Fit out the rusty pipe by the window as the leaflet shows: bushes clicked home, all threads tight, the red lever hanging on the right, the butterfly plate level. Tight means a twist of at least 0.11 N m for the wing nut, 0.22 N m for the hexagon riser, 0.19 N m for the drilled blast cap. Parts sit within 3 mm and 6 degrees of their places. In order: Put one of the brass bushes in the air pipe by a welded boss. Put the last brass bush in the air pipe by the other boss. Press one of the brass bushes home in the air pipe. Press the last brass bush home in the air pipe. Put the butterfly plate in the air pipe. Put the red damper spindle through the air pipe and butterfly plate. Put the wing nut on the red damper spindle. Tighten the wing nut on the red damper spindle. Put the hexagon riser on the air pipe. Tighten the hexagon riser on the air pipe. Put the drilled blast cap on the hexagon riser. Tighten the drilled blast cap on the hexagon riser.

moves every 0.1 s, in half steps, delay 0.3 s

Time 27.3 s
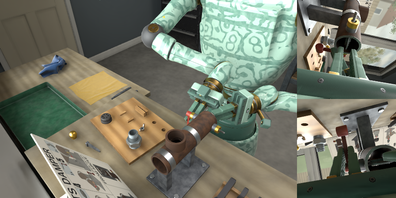C538 R526627382438549438571500430025e501579451 L546619380407500463500400500014e662606370

R521484523 L532478489498498503500
R518476535e494508510 L545468465
R501472545498500499500e479502522 L546462432501502503500
R465474556499502497500e456496541 L539462414503502502500
R432478569499504497500e432484564 L531464416503500499500
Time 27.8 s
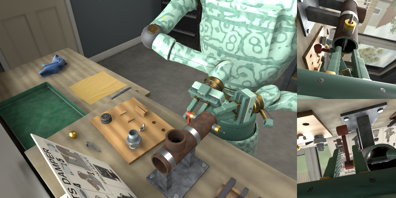C538 R529626385439549438571500430024e501581452 L550617378407499462501400501022e666600367

R410478578499506497500e422466581 L523468432501500498500
R401478580498506496500 L517474449499500497500
R399474576499508494500 L513484468498498499500
R398466571500510496500
R412448556500518496500e455440580
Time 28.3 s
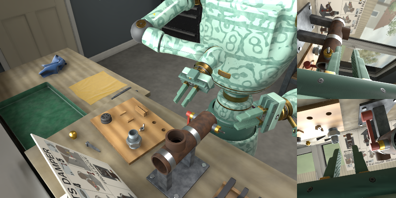C538 R518620399439550439570498429024e488577464 L558609360407500464501400499022e673581358

R434426535500526496500
R469410504500532496500
R504400474502536497500e519428423
R529398452503536499500e553358375
R542396444503536502500e585314374
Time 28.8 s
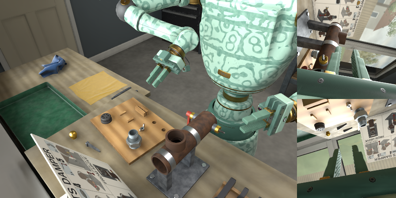C538 R494606416433553448558494419024e474561484 L560607356407500463500400500022e674577357

R546398444502536504500
R552402445502532504500
R555406442504526505500
R554410439504524505500
R552420443504520505500e594454457
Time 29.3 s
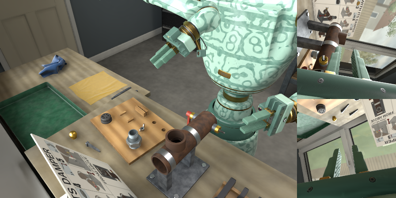C538 R501582404421553470533495406024e489529461 L560607356407500463500400500022e674577357

R545432453501514506500e584468467
R534448464502510504500e572472479
R523462474502508504500e558478486
R515476483501504503500e536488491
R507490493
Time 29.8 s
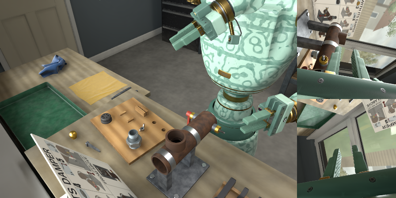C538 R514560389414550488513499401024e516512448 L560607356407500463500400500022e674577357

hold
hold
hold
hold
B503499503
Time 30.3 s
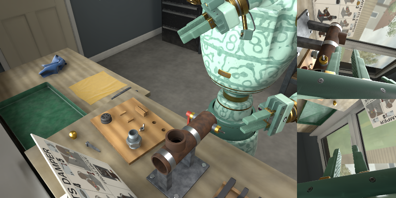C538 R518555385413549492509500400024e524509446 L560607356407500463500400500022e674577357

B509498508
B515497513
B520497517
B524496521
B526495523
B526495522
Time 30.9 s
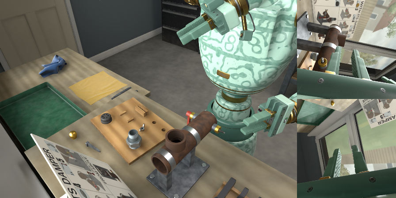C538 R517555381413549489512500401024e520509440 L559607353408500461500400500022e673577357

B524496520
B521496518
B516497514
B509498508
hold
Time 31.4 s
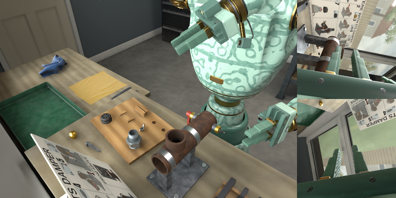C538 R513555368414549483519500402024e513509429 L557607344411500454500400500022e672577356

hold
hold
hold
L474488510494506495500
L447476521487514487500
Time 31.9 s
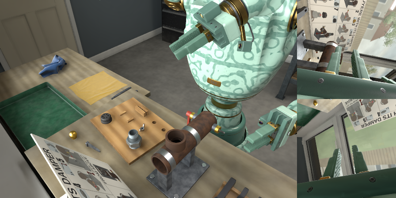C538 R512555364415549481522500402024e511509425 L557607340412500452500400500022e671577356

L417462533479522481500
L398456541476528476500
L386456550473528470500e409524447
L385466557471522466500e381516438
L387484564473514457500
